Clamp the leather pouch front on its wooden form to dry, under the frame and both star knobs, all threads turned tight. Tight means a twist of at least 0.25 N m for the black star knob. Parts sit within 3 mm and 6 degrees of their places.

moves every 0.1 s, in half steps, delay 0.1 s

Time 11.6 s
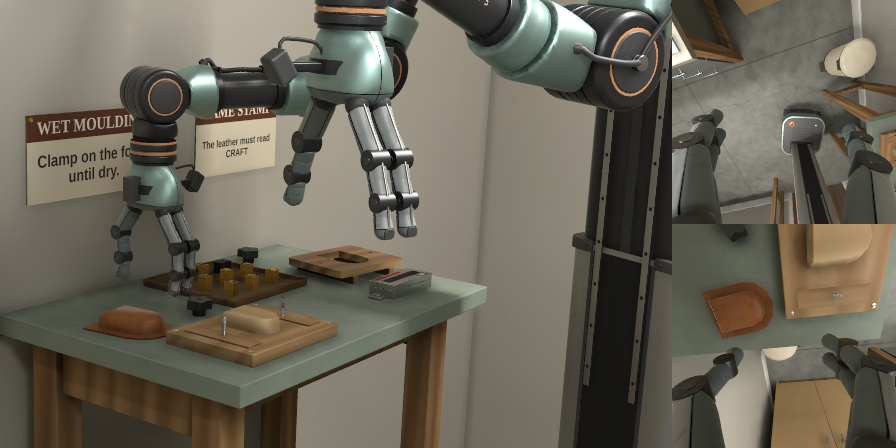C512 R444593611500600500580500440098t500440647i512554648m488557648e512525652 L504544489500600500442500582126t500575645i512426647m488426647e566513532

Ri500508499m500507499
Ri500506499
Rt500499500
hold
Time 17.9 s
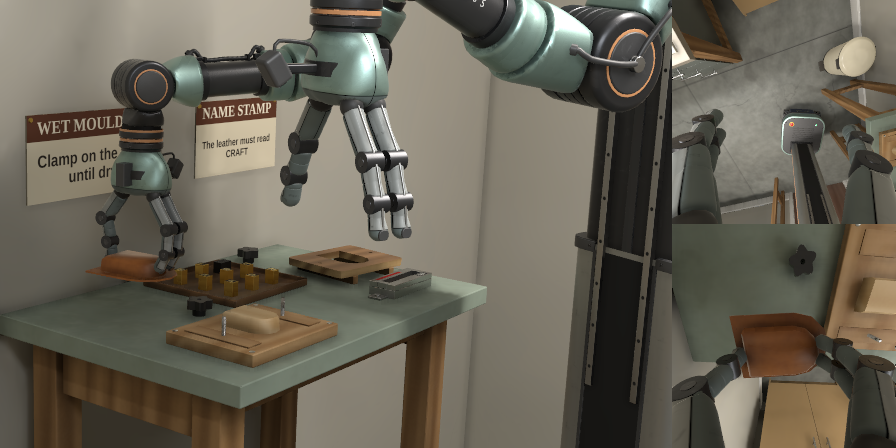C512 R438593634500600497588498453074t500451645i512542647m488543647e508521670 L503545492501600501444500583126t500575645i512426647m488426647e566513533

B452497459
B452497458
B459497463
B475498477
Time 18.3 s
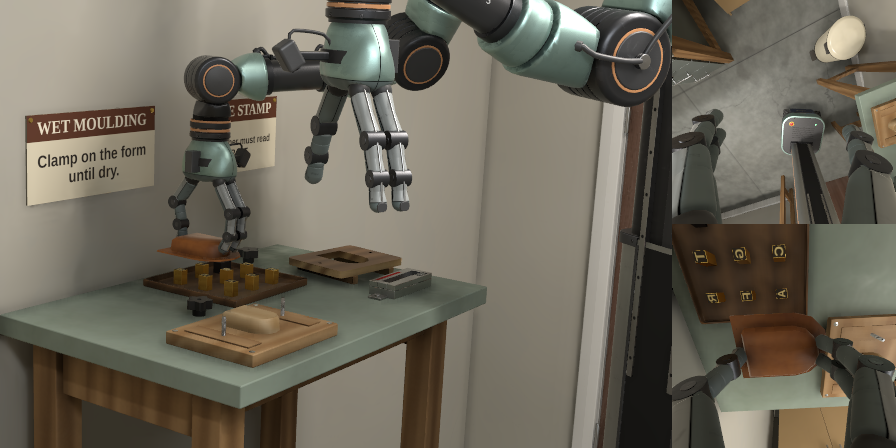C512 R459592667499600496582499443074t500451645i512542647m488543647e531521691 L507543518500600499454500589126t500575645i512426647m488426647e573513548

hold
hold
hold
hold
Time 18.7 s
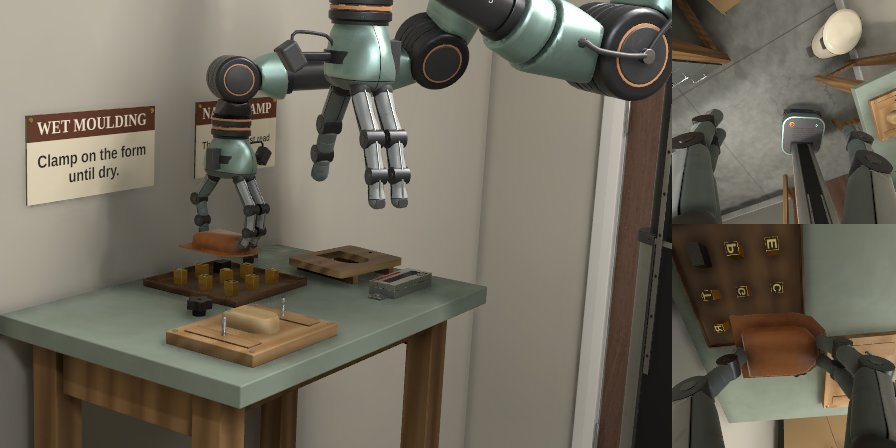C512 R462592670499600497580498441074t500451645i512542647m488543647e538521696 L506545521500600500457500590126t500575645i512426647m488426647e574512552

hold
hold
hold
hold
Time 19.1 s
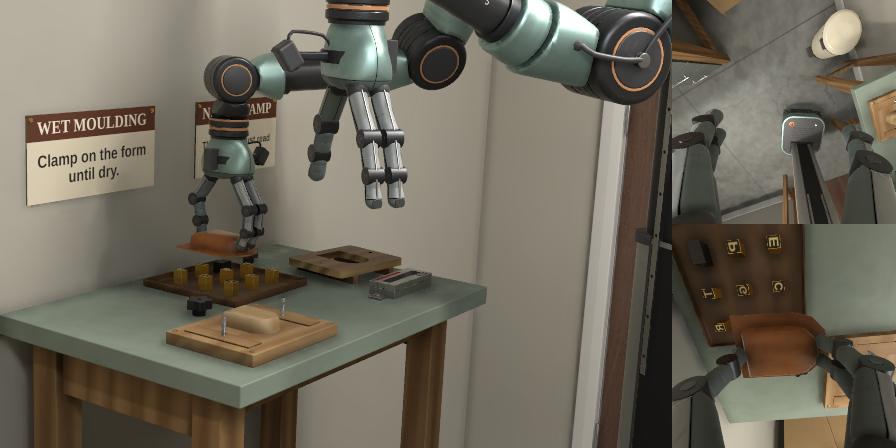C512 R463592672499600497580499441074t500451645i512542647m488543647e538521697 L506544522500600500457500590126t500575645i512426647m488426647e574513553

hold
hold
R510498476
R521498455
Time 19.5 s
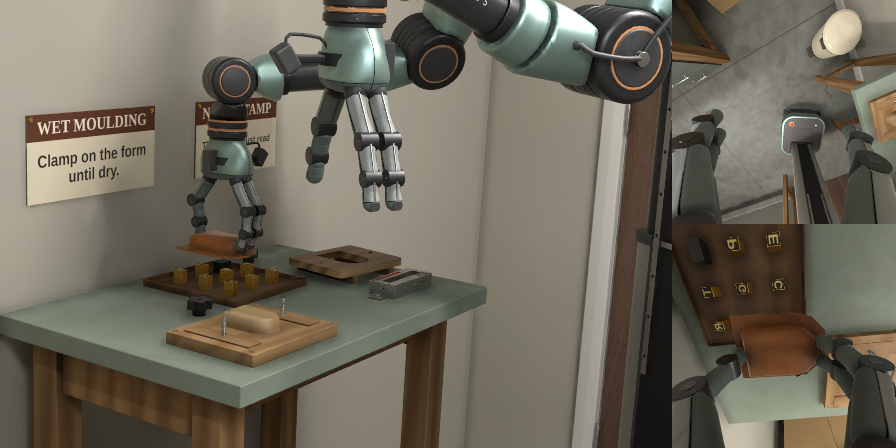C512 R462592670500600497580498441074t500451645i512542647m488543647e538521697 L505545521500600500457500590126t500575645i512426647m488426647e574512553

R527500433503498501500
R530502416
R528502405502498499500
R527502403
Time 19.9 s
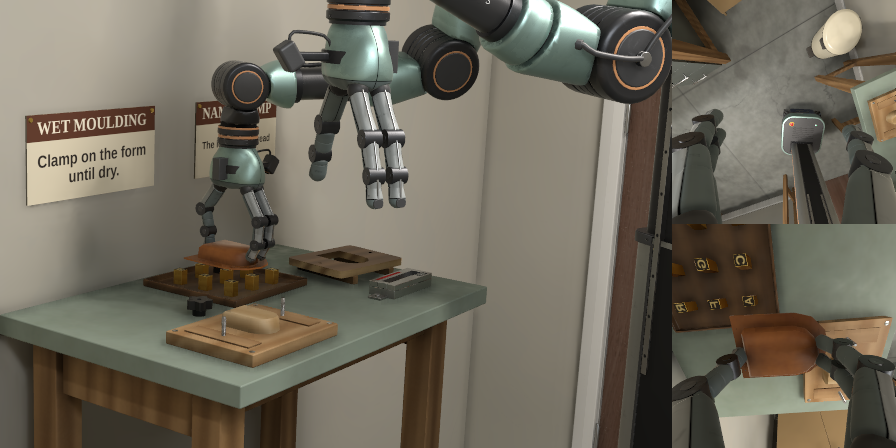C512 R468593655499600498581499441074t500451645i512542647m488543647e541524686 L506544521500600500457500590126t500575645i512426647m488426647e574513553

R530504404502498499500
R532504408
R530504411501498502500
R527508420501498502500
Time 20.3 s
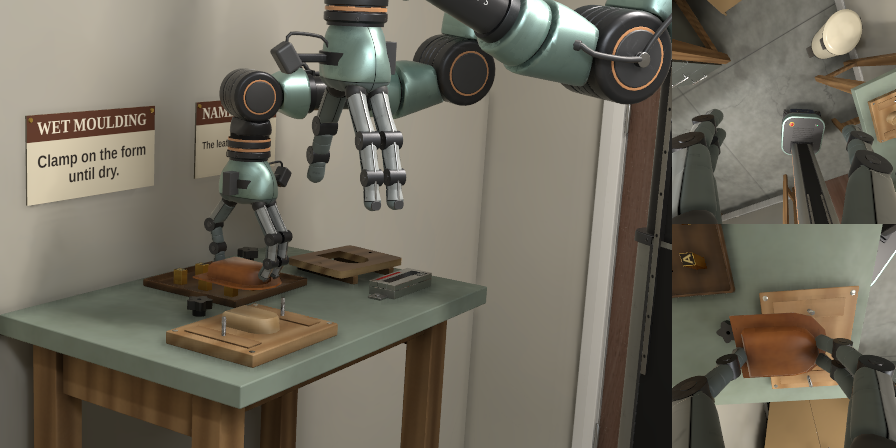C512 R474594633500600499582499443074t500451645i512542647m488543647e545526670 L506544521500600500457500590126t500575645i512426647m488426647e574513553

R519518447
R508526473
R504518491
hold
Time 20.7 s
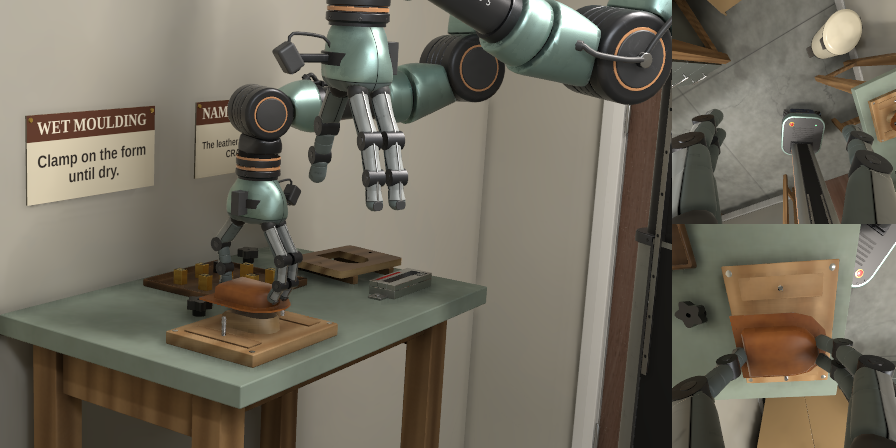C512 R477599623500600500582500443074t500451645i512542647m488543647e547525660 L506544521500600500457500590126t500575645i512426647m488426647e574513553

R502498504
hold
hold
L503498501
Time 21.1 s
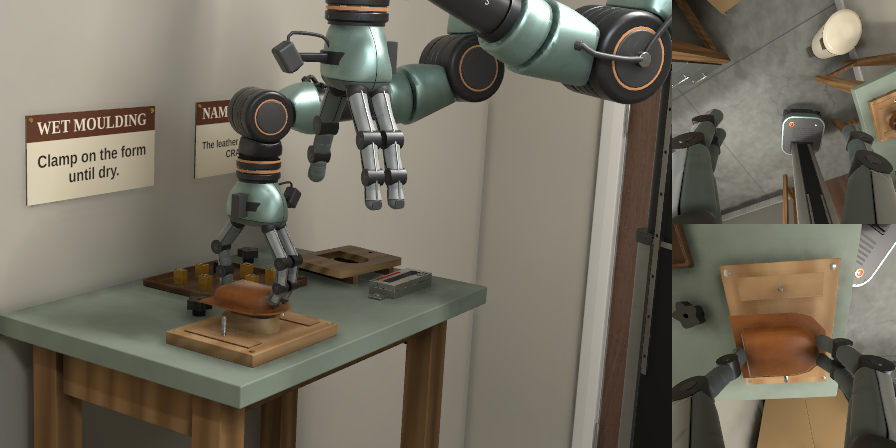C512 R477599623500600499582500443074t500451645i512542647m488543647e547525659 L506544521500600500457500590126t500575645i512426647m488426647e574513553

hold
hold
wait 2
R502498504
hold
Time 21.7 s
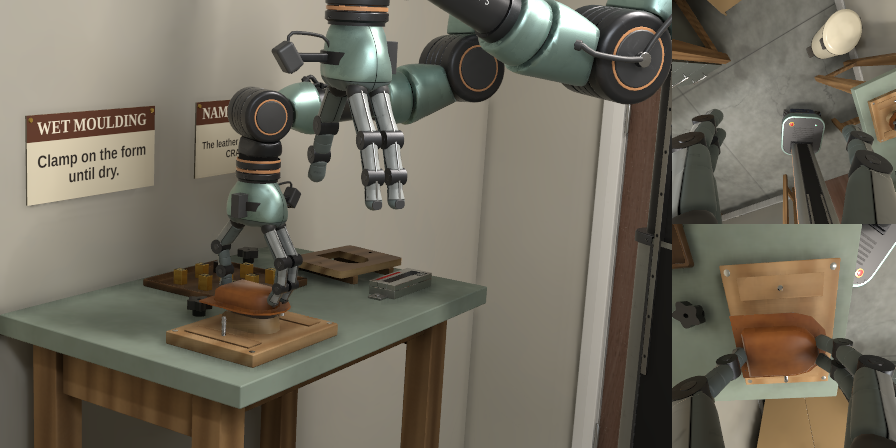C512 R477599623500600499582500443074t500451645i512542647m488543647e547525659 L506544521500600500457500590126t500575645i512426647m488426647e574513553

hold
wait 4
R505504502
R505512502
R505522502
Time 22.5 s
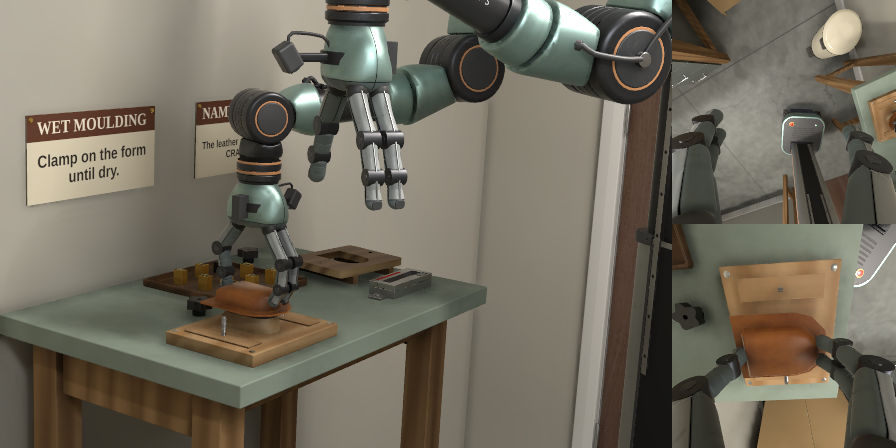C512 R477600623500600500582500443074t500451645i512542647m488543647e547525660 L506544521500600500457500590126t500575645i512426647m488426647e574513553

R503526501
R503528501
R500524500
R500512500500500500500
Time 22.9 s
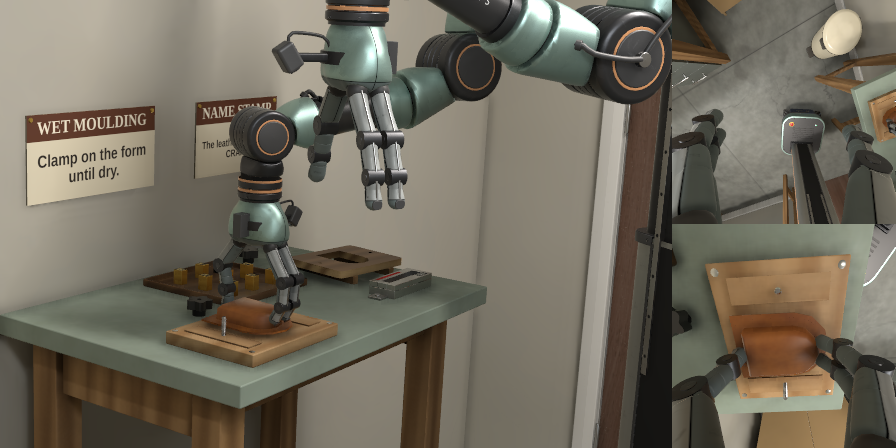C512 R478607623500600500582500443074t500451645i512542647m488543647e546524659 L506544521500600500457500590126t500575645i512426647m488426647e574513553

R500502500
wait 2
Rt500510500i500492500m500492500
Rt500501501i500502501m500502501
Rt500480499i500521500m500521500
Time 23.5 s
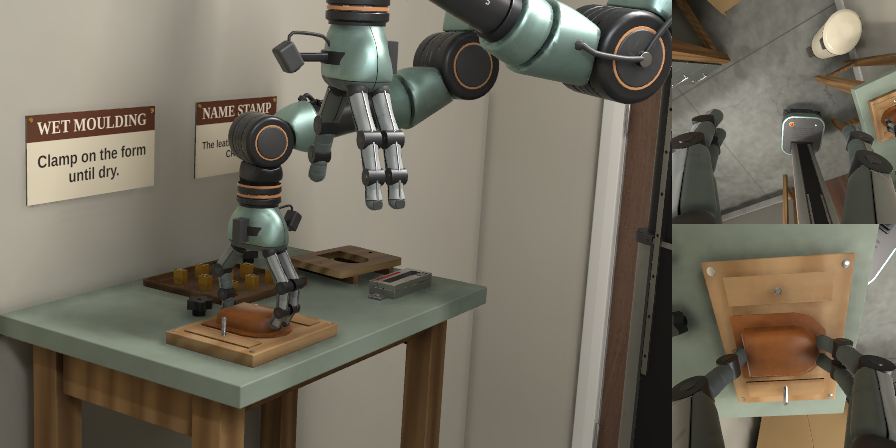C512 R478608623500600500582500443074t500451646i512542647m488543647e545524659 L506544521500600500457500590126t500575645i512426647m488426647e574513553

Rt500462491i500548490m500547490
Rt500453483i500552484m500549486
Rt500466483i500535486m500533487
Rt500481487i500519488m500520487
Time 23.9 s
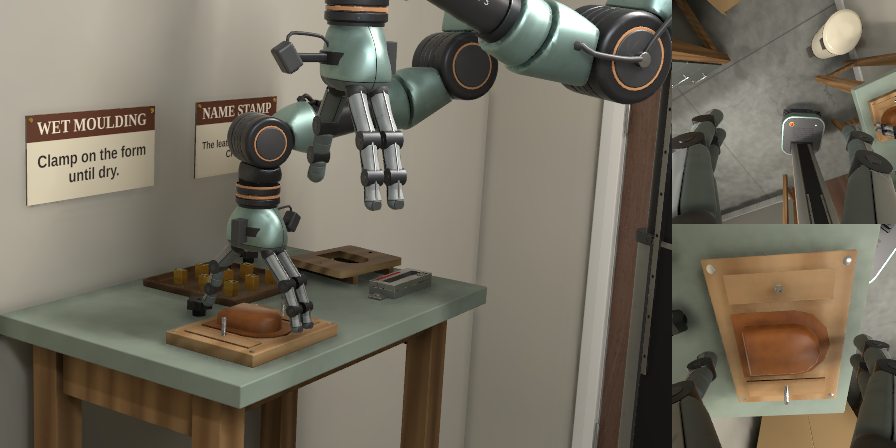C512 R477608623500600500582500443126t500412636i512588638m488587639e545524659 L506544521500600500457500590126t500575645i512426647m488426647e574513553

Rt500491493i500510492m500511491
Ri500507495
Rt500497497m500504497
R503494501t500504502i500494503m500495503
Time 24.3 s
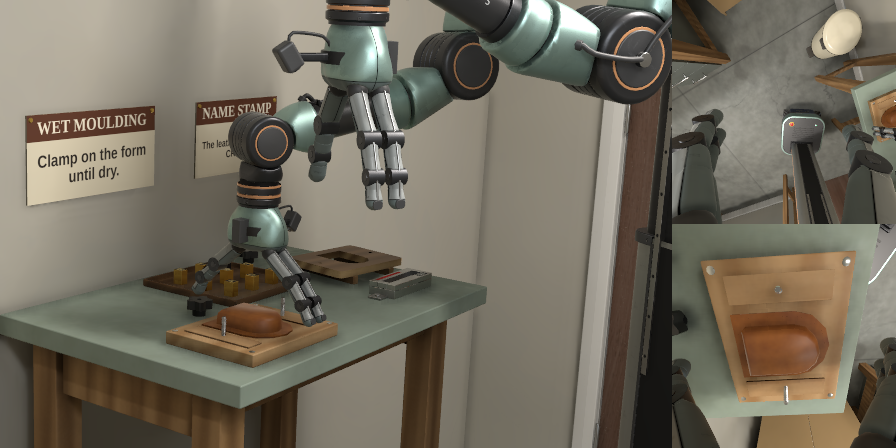C512 R478608623500600500582500443126t500398627i512601629m488599630e545524659 L506544521500600500457500590126t500575645i512426647m488426647e574513553

R503472501t500512509i500487508m500487508
R505448504t500512510i500487508
R509438525t500511509i500488508m500488508
R518442550500502500500t500509507i500494504m500494504
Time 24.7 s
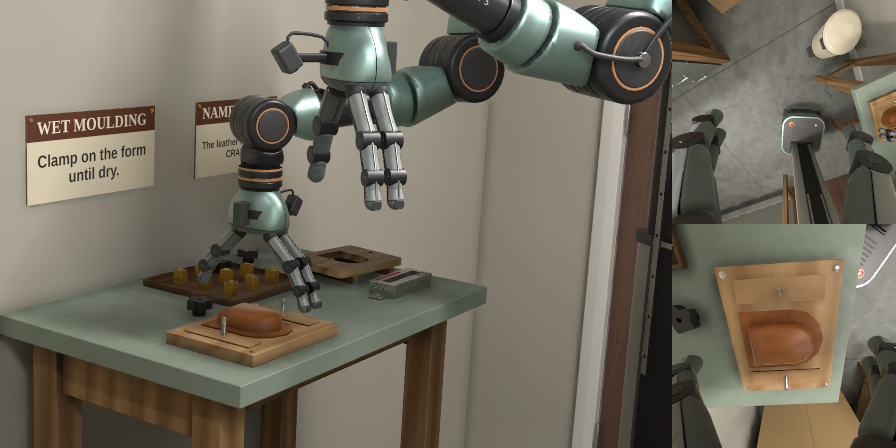C512 R478600624500600499582500443126t500408634i512590636m488589637e547525660 L506544521500600500457500590126t500575645i512426647m488426647e574513553

R526464577t500505503i500495503m500495503
R529488596500504500500t500500501i500500501m500499500
R534498605t500505503i500495503m500495503
R533500603500504500500t500502502i500498502m500499501
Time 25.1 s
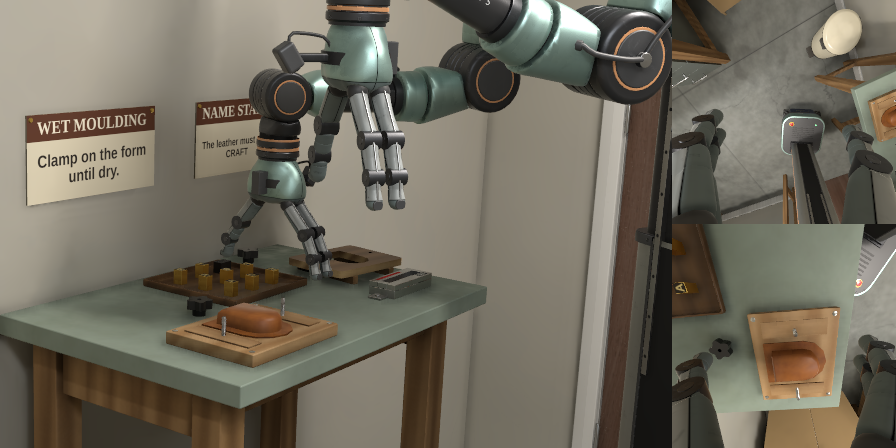C512 R483594641499600499581500441126t500413639i512585640m488584640e555528673 L506544521500600500457500590126t500575645i512426647m488426647e574513553

R533500603502504499500t500509504i500493503m500495503
R534498602502504499500t500499500i500499500m500501500
R534498602500504500500t500499499i500501499
R534500602500504500500i500503499
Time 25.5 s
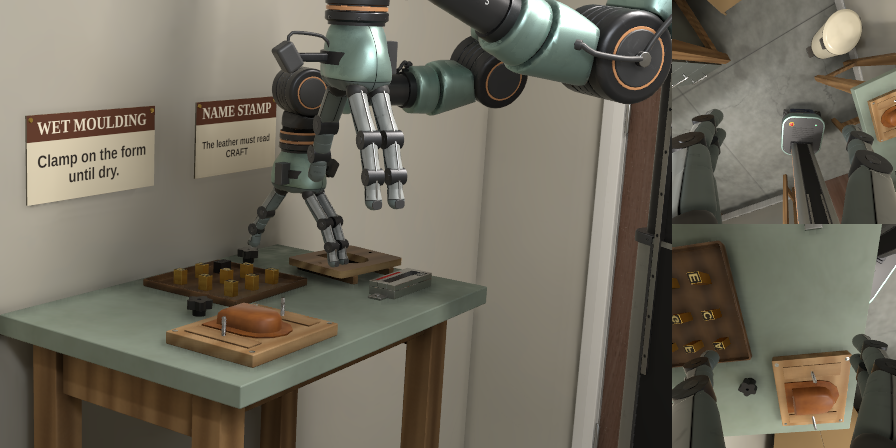C512 R490594664500600500579500439126t500418642i512580642m488581642e561527695 L506544521500600500457500590126t500575645i512426647m488426647e574513553

R534500602500504500500
R533498600500504500500
R532498601499504498500
R533498598500504500500
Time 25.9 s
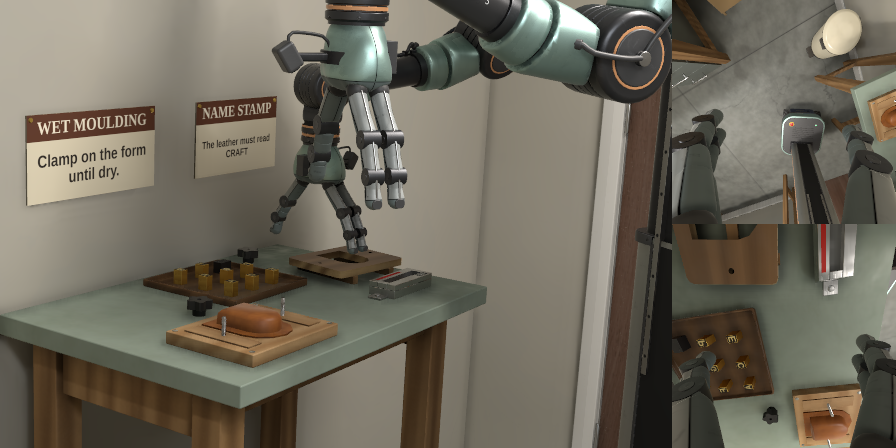C512 R497594686500600500577500437126t500416640i512583641m488583642e565517721 L506544521500600500457500590126t500575645i512426647m488426647e574513553

R533498600500504500500
R533498600500504500500
R533498598500504500500
R534502597500504500500
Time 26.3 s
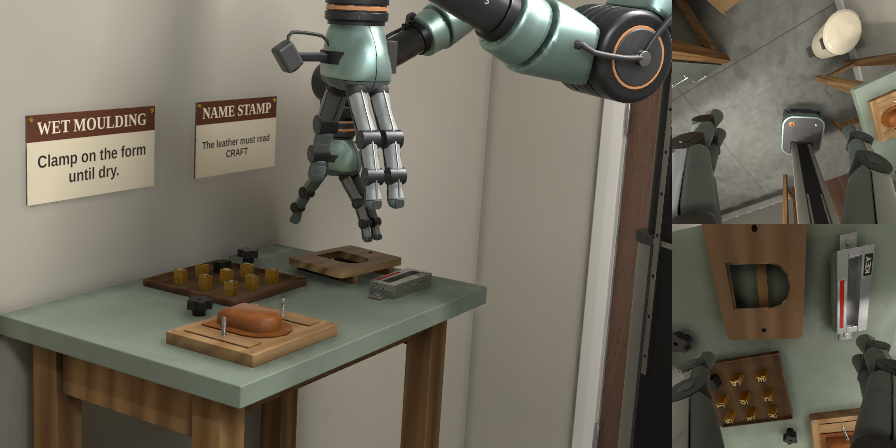C512 R504594708500600500575500434126t500416640i512583641m488583642e563497742 L506544521500600500457500590126t500575645i512426647m488426647e574512553

R529514580
R521526559500502500500
R513536532
R505538509
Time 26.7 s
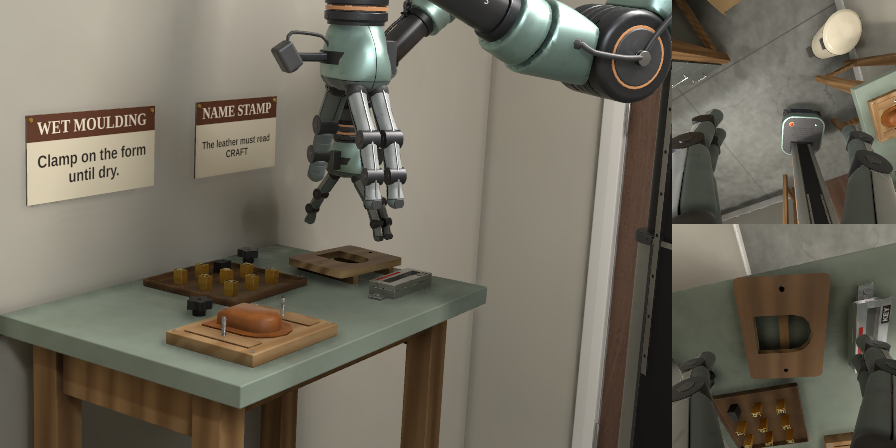C512 R509599725500600499574499433126t500416640i512583641m488583642e561484749 L506544521500600500457500590126t500575645i512426647m488426647e574512553

R504524498
hold
hold
hold
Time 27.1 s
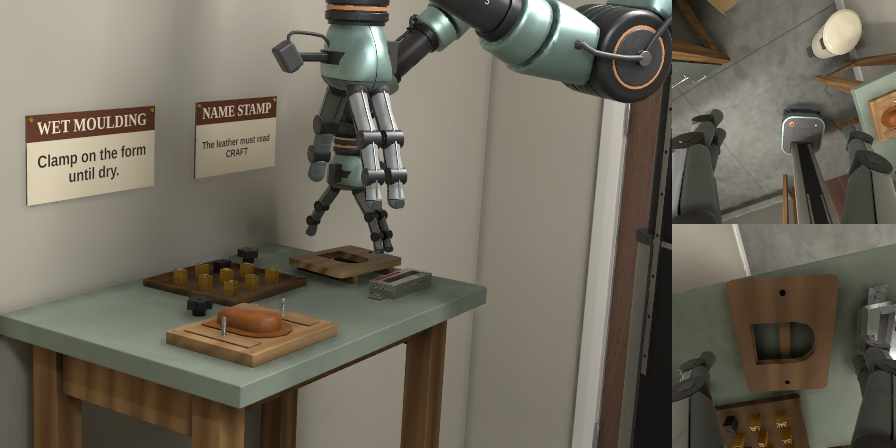C512 R509603725500600499574499433126t500416640i512583641m488583642e564491746 L506544521500600500457500590126t500575645i512426647m488426647e574512553

hold
hold
hold
R504496498
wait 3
R502512499t500505503i500494503m500494503
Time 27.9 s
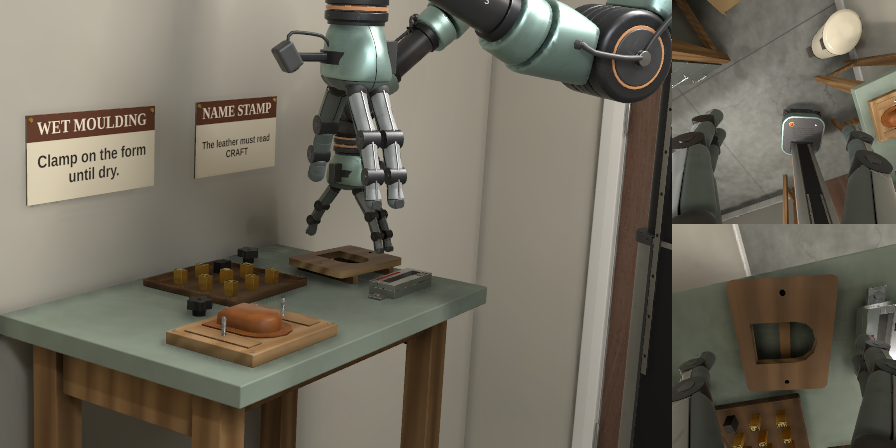C512 R509603724500600500574500433126t500416640i512583641m488583642e564491746 L506544521500600500457500590126t500575645i512426647m488426647e574512553

R503528496
R504532495t500505503i500494503
R504528495t500503502i500496502m500496502
R504516498i500497502m500497502
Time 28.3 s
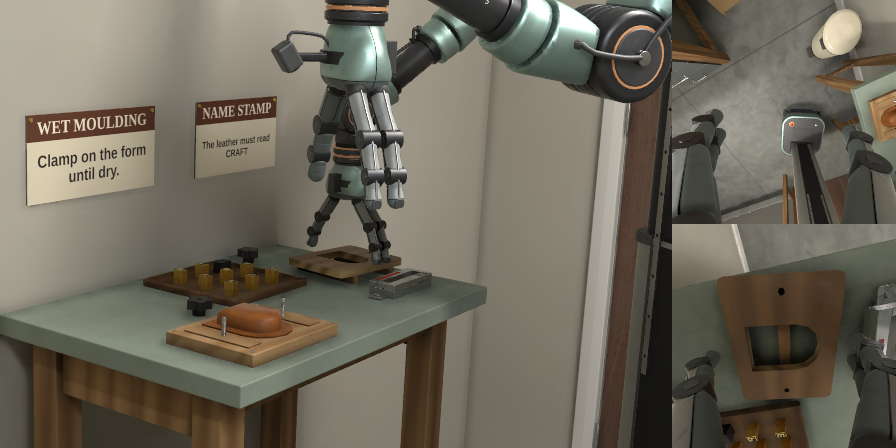C512 R509608724500600499574499433126t500421643i512578644m488578644e567497742 L506544521500600500457500590126t500575645i512426647m488426647e574512553

Rt500502501i500497502m500497502
R502498499t500503502i500497502m500497502
Rt500504501i500496501m500496501
Rt500505501i500495500m500495500
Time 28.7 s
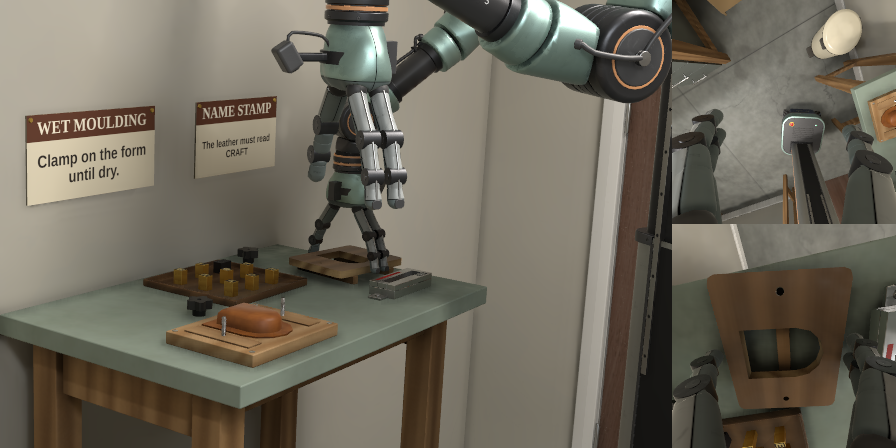C512 R510611724500600499574500433126t500423644i512575646m488575646e567500740 L506544521500600500457500590126t500575645i512426647m488426647e574512553

Ri500495500m500495500
Rt500505500i500495500m500496500
Rt500504500i500495500m500495500
Rt500500501i500499500m500499500
Rt500510503i500492502m500492502
R502496499t500523505i500484504m500484504
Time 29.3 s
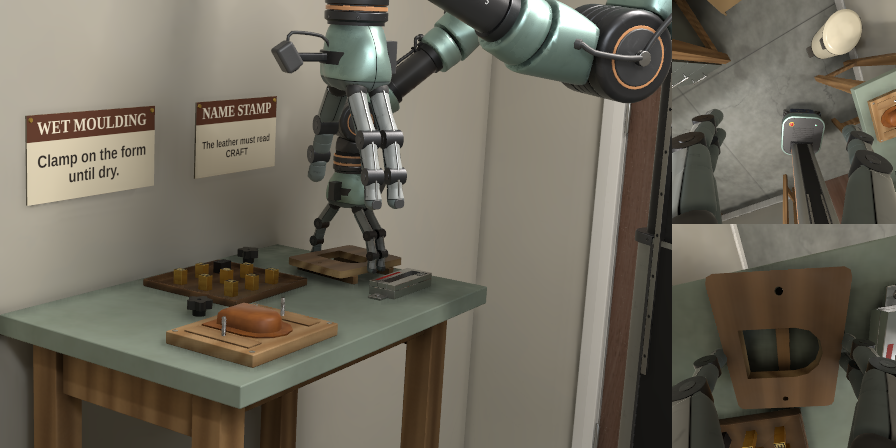C512 R510611724500600500574500433123t500428645i512568646m488568646e567500740 L506544521500600500457500590126t500575645i512426647m488426647e574512553

R502494499t500533504i500476504m500476504
R502490499t500531504i500476504
R503482501t500531503i500474503m500475503
R503464501
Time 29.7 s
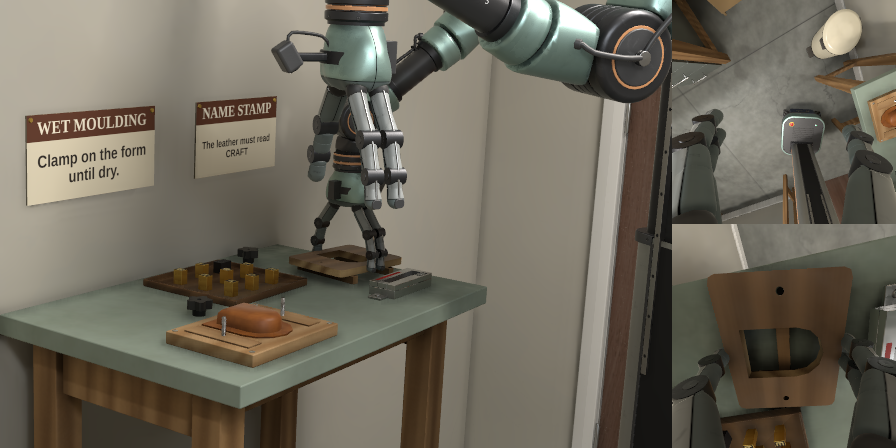C512 R509610724500600500574500433119t500431646i512567647m488567647e567499741 L506544521500600500457500590126t500575645i512426647m488426647e574512553

R501444497
R497432481
R492434459500498500500
R481456431
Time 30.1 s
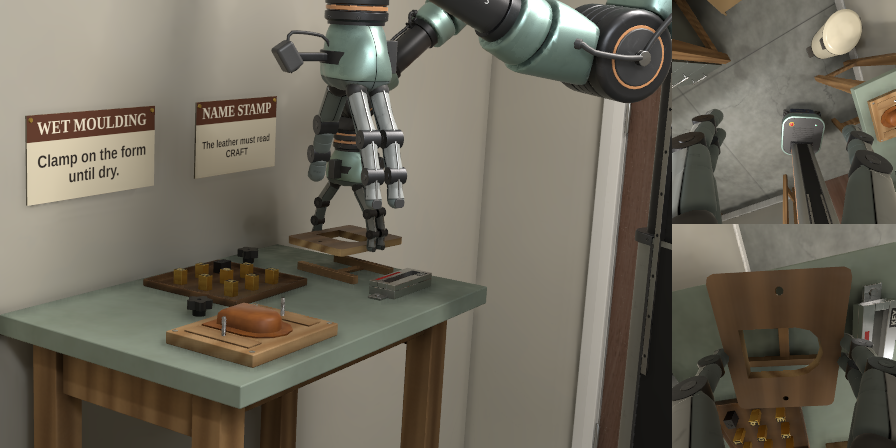C512 R509600723500600500574500433119t500431646i512567647m488567647e563487748 L506544522500600500457500590126t500575645i512426647m488426647e574512553

R475484411500496500500
R471494400
R472496402500496500500
R472498402500496500500
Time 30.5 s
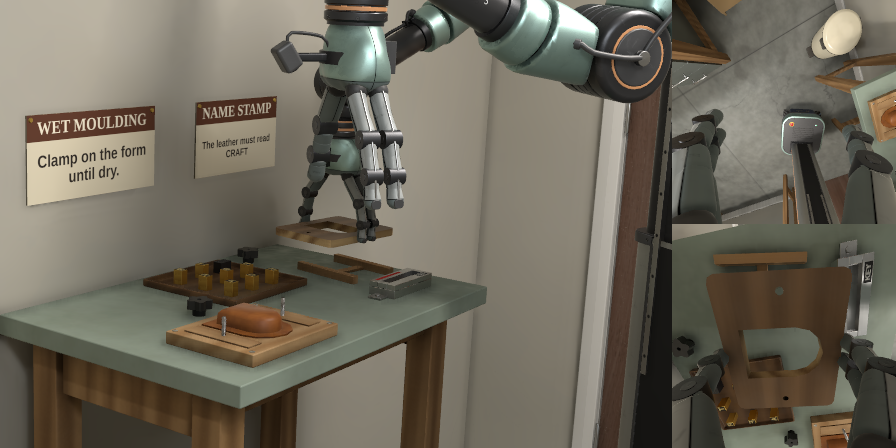C512 R503594705500600500576500434119t500431646i512566647m488566647e564498741 L506544521500600500457500590126t500575645i512426647m488426647e574512553

R471498400500496500500
R469498401500496500500
R470498402500496500500
R471496400501496502500
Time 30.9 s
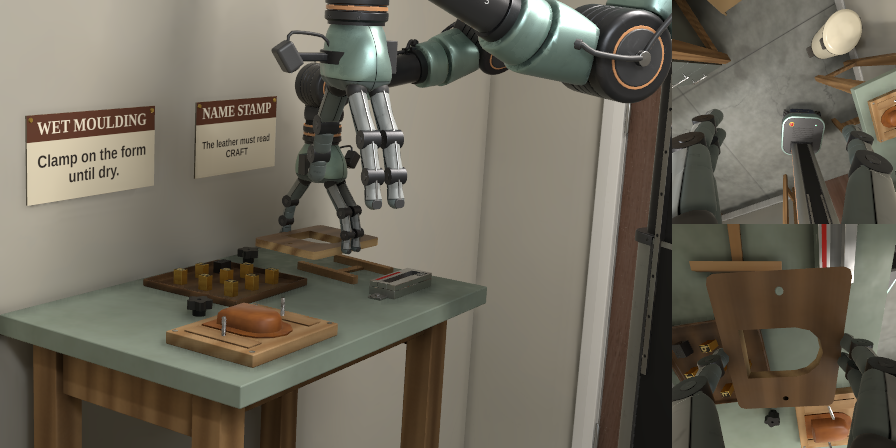C512 R497594683500600500577500437119t500431646i512566647m488566647e565517720 L506544521500600500457500590126t500575645i512426647m488426647e574512553

R472496402501496502500
R472498402498496501500
R471498404498496501500
R470496402500496500500
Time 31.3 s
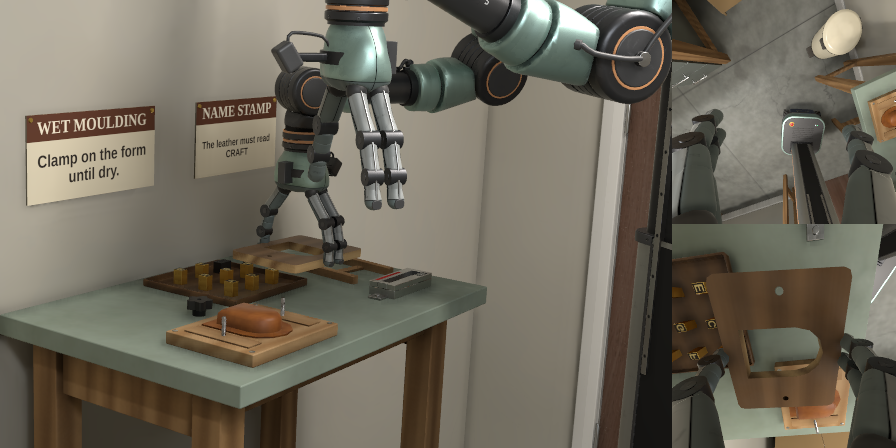C512 R490594661500600500579500439119t500431646i512566647m488566647e561527696 L506544521500600500457500590126t500575645i512426647m488426647e574513553

R471496404500496500500
R470498402
R471500404501496502500
R475504411
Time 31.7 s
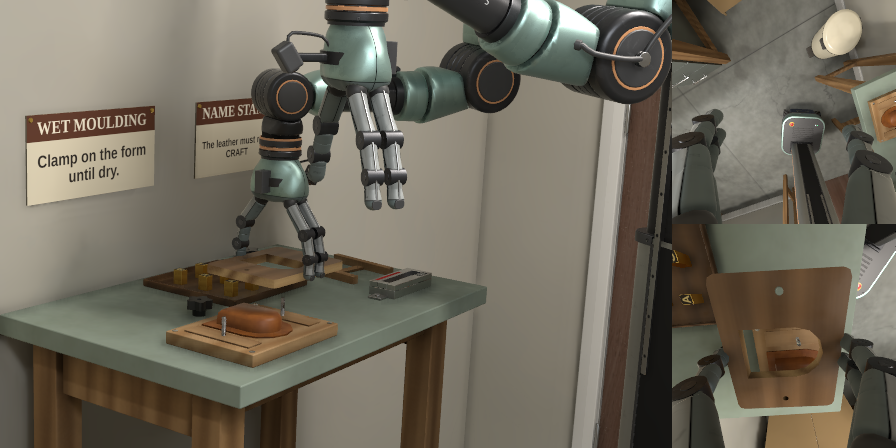C512 R483594640500600500581499441119t500431646i512566647m488566647e555528674 L506544521500600500457500590126t500575645i512426647m488426647e574513553

R479512427498496501500
R487526455498498501500
R497534486
R502522499
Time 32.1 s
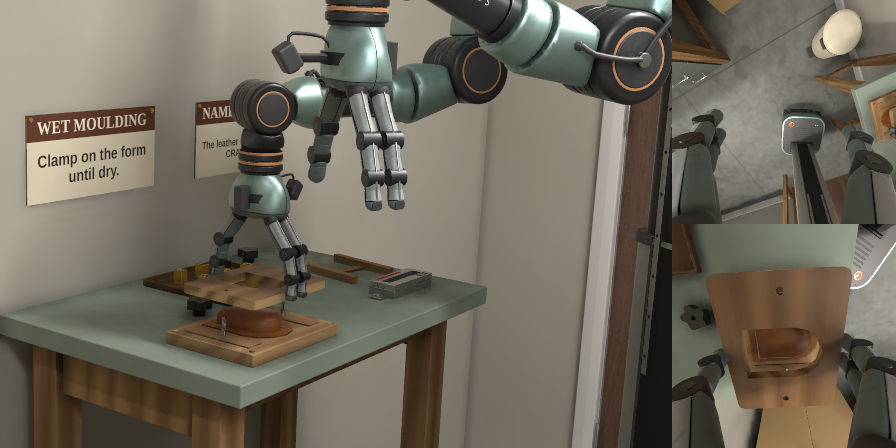C512 R478598624500600500583500444119t500431646i512566647m488566647e548525660 L506544521500600500457500590126t500575645i512426647m488426647e574513553

R502506504
hold
hold
hold
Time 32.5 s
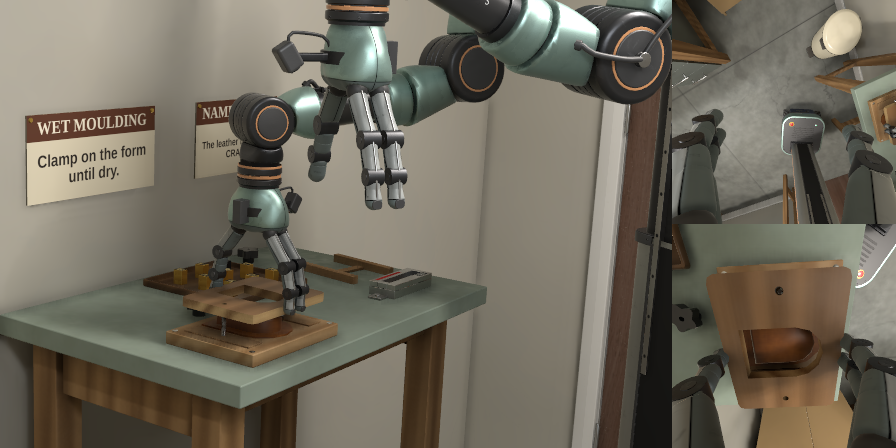C512 R478601624500600500582500443119t500431646i512566647m488566647e547525660 L506544521500600500457500590126t500575645i512426647m488426647e574513553

hold
hold
R502496504
hold
R501498502
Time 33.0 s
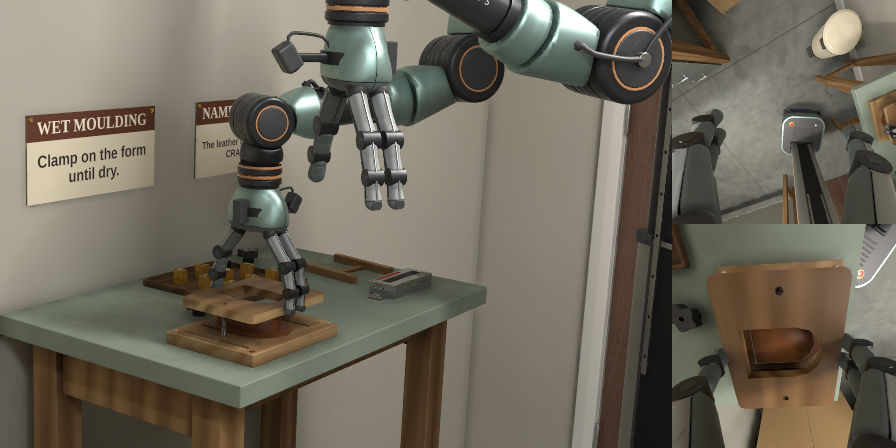C512 R478601624500600500582500443119t500431646i512566647m488566647e547525660 L506544521500600500457500590126t500575645i512426647m488426647e574513553

hold
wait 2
R504500500
R504504500
R504508500
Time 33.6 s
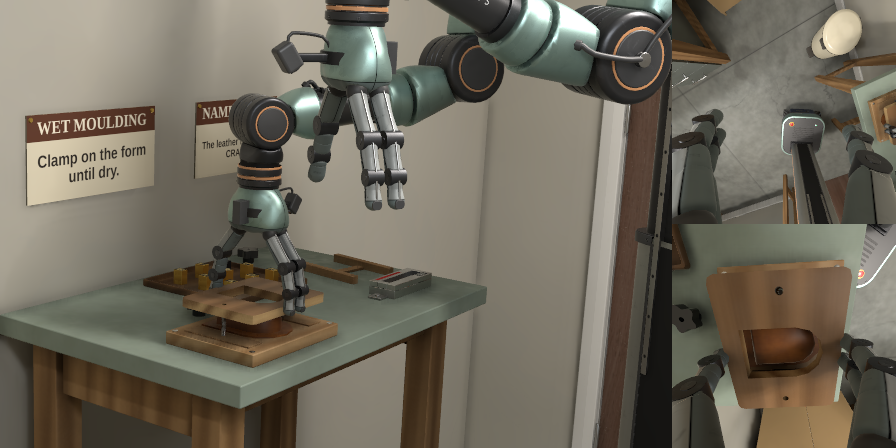C512 R478602624500600500582500443119t500431646i512566647m488566647e547525660 L506544521500600500457500590126t500575645i512426647m488426647e574513553

R502508499
hold
hold
hold
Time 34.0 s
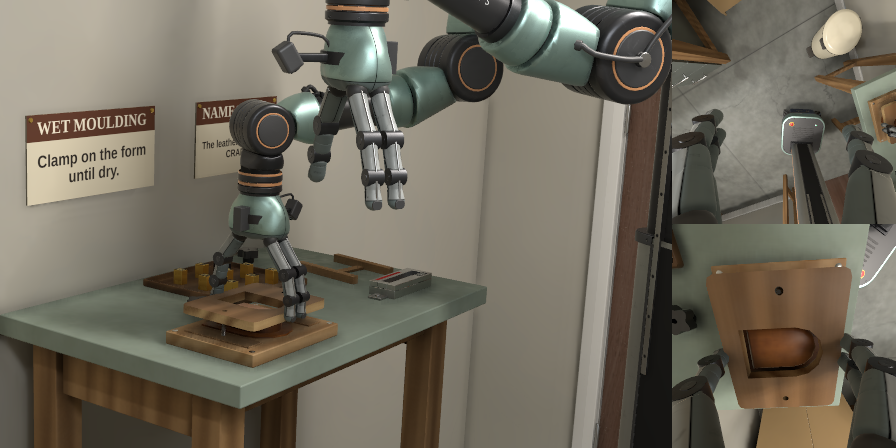C512 R478604623500600500582500443119t500431646i512566647m488566647e547525660 L506544521500600500457500590126t500575645i512426647m488426647e574513553

R503508501
R503518501
R501520502
R501518502
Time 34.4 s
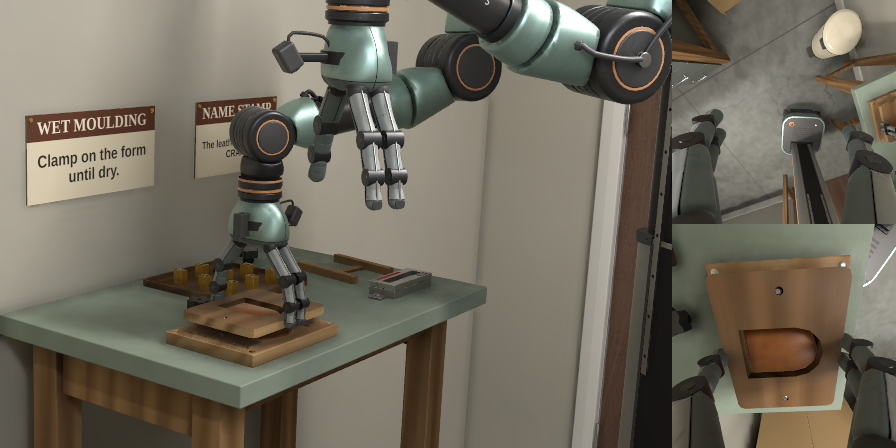C512 R478607623500600500583500443119t500431646i512566647m488566647e546524659 L506544521500600500457500590126t500575645i512426647m488426647e574513553

hold
R503500501
R503498501
hold
Rt500524504i500482503m500482503
